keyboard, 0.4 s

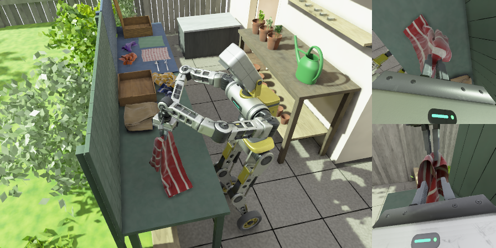R -137 1017 1092, -14 4 -99, -95 -28 12, 34. L -144 971 994, -13 99 -6, -91 -9 39, 11. Base. Camera 2112, -2 66 75, 100 3 0

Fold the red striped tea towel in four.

R> a4 f3 s28 x3 L> x6
